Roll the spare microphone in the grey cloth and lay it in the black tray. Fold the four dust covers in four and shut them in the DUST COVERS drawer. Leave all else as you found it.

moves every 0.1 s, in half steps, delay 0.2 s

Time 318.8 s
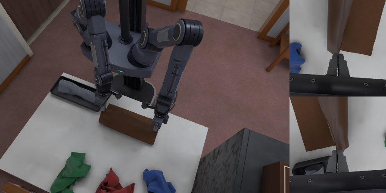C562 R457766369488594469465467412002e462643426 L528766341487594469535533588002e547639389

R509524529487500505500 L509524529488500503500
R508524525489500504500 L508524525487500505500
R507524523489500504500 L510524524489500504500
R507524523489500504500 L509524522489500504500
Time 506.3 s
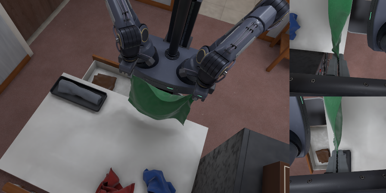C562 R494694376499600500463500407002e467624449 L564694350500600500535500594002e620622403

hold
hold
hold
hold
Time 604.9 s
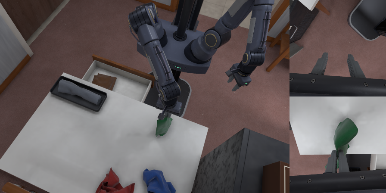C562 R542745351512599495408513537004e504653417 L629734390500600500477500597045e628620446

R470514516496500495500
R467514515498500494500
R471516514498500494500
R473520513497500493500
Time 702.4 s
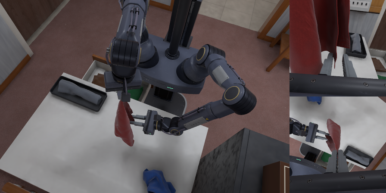C562 R488666335490599498402490480002e500626412 L494743344406524523524500597021e596666336

hold
hold
hold
hold
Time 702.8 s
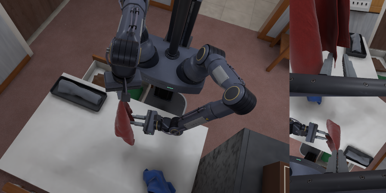C562 R488666335490599498402490480002e500626412 L494743344406524523524500597021e596666336

hold
hold
hold
L499500503500500500479
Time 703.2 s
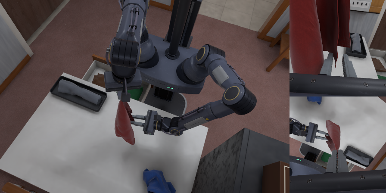C562 R488666335490599498402490480002e500626412 L494743344406524523524500597021e596666336

hold
hold
L501498502
hold
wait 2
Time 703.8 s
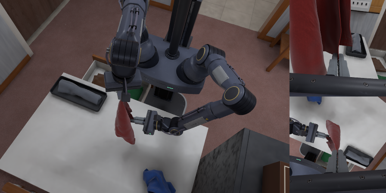C562 R488666335490599498402490480002e500626412 L494744344406524523524500597002e596666336

hold
hold
hold
hold
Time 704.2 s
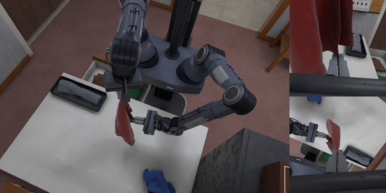C562 R488666335490599498402490480002e500626412 L494744344406524523524500597002e596666336

hold
hold
hold
hold
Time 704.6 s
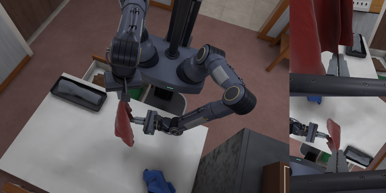C562 R488666335490599498402490480002e500626412 L494744344406524523524500597002e596666336

hold
hold
hold
hold
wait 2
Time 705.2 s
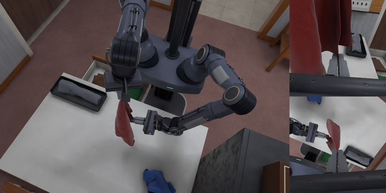C562 R488666335490599498402490480002e500626412 L494744344406524523524500597002e596666336

hold
hold
hold
hold
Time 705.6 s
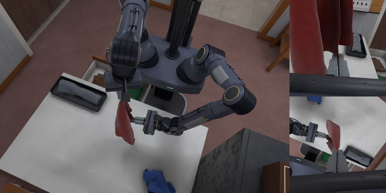C562 R488666335490599498402490480002e500626412 L494744344406524523524500597002e596666336

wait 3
R491500516500494500500 L517492500497500493500
R483500528499486498500 L533486498494500485500
R480500538499482498500 L542480498494502479500
R480502538501480497500 L541478501494502479500
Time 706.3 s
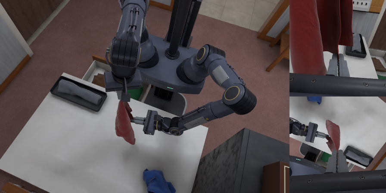C562 R487666336490599498403490478002e498625415 L496743344407527523524500597002e597662338

R482502535502480499500 L540478499494502479500
R482504535501482497500 L540478499496500478500
R483504534501482497500 L541476501496500478500
R484504536499482498500 L540474504494502479500
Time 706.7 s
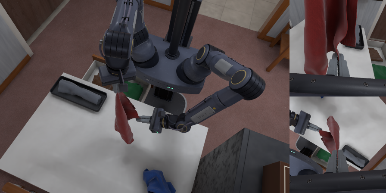C562 R483666343492600497407491464002e494622423 L505739343412542522525500597002e599648347

R487504537500482500500 L540472504494502479500
R487506537502480499500 L541472501494502479500
R487508537504480499500 L542470503493502477500
R487510537504480499500 L540470504494504474500
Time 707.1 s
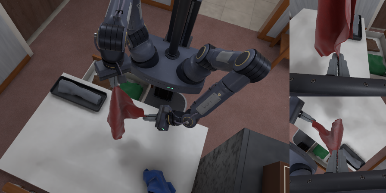C562 R480668350493600496412493453002e489620431 L513733344420556521525500597002e600637359

R488514541504480499500 L540466504494504474500
R489518543504478499500 L545462504492502473500
R489520543506478500500 L545460506492502473500
R491520542506478500500 L545458506492504473500
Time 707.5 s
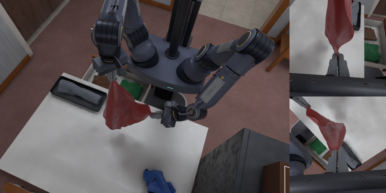C562 R477671358495600498420495440002e485620438 L522727344431570519527500596002e601628372

R493522542506478498500 L541460505494504472500
R494524539504478499500 L540460508494504472500
R496522534504482499500 L533466508493502477500
R499518526504484500500 L527474509495502481500e495486536
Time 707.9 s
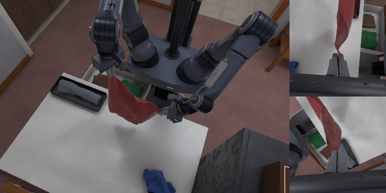C562 R475675366496600501430498428002e481620444 L531719345446583516529500596002e604623384

R501518523504486500500 L523478508495502483500e475484540
R501518523503488501500 L517478511495504483500e464484546
R503520525501488502500 L518476512493504483500e461486549
R503522525501486502500 L520474514493504481500e457486555
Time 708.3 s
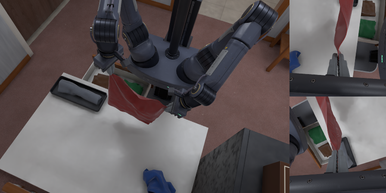C562 R475680371496600504439500421002e479620448 L536713346458590513530500595002e601620393

R504526526501486502500 L526472516492504480500e453488561
R506530528501484502500 L526472516491504478500e450492565
R506532528501484502500 L524470518491504478500e448496565
R506534526501484502500 L524472518493504477500e448500564
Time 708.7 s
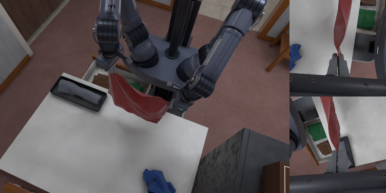C562 R475685376494600504446500416002e477621452 L541708348471595510533500594002e593618405

R506536526501484502500 L525474520493504477500e447504562
R505536524501484504500 L523476521493504477500e449508561
R507536523501486504500 L520476522491504478500e449512561
R508532520501488502500 L515480518493504481500e455512550
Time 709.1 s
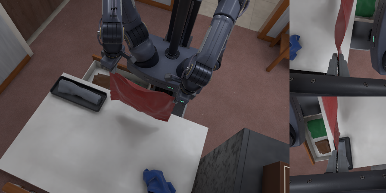C562 R476692381492600504457500410002e474621456 L545703352486599505535500594002e583618418

L509488512
hold
hold
hold
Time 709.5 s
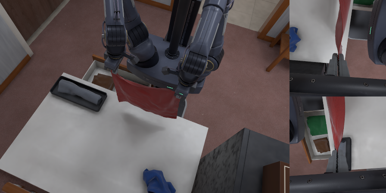C562 R477698384491600504463500407002e474622457 L548699355497600501537500593002e577620424

R501500502
hold
hold
hold
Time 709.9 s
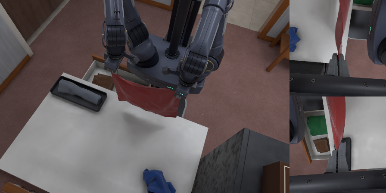C562 R477698383491600504463500407002e474622457 L548700355497600501537500593002e577620424

hold
hold
hold
hold
